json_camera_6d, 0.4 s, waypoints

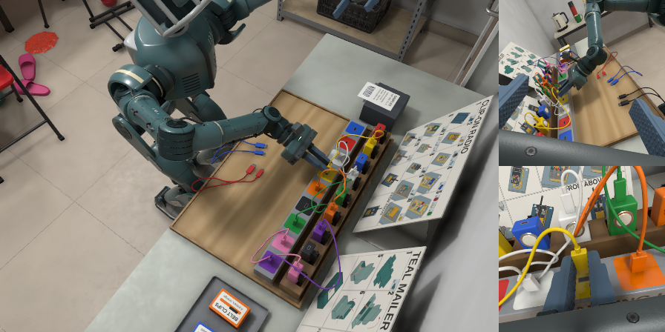R 216 -2 1197, 78 62 4, -53 70 -47, 15. L 299 -454 1228, -58 77 -27, -56 -13 82, 110. Base. Camera 1081, 0 -55 -84
{"right": {"position": [0.216, -0.002, 1.197], "rotation": [0.319, -0.348, -0.882, -0.534, 0.702, -0.470], "gripper": 0.015}, "left": {"position": [0.299, -0.454, 1.228], "rotation": [-0.591, -0.626, -0.509, -0.563, -0.132, 0.816], "gripper": 0.110}, "base": [0.000, 0.000, 0.000]}

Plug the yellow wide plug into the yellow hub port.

{"right": {"position": [0.218, 0.000, 1.207], "rotation": [0.317, -0.338, -0.886, -0.542, 0.702, -0.462], "gripper": 0.000}, "left": {"position": [0.300, -0.454, 1.228], "rotation": [-0.590, -0.626, -0.510, -0.565, -0.132, 0.815], "gripper": 0.110}, "base": [0.000, 0.000, 0.000]}
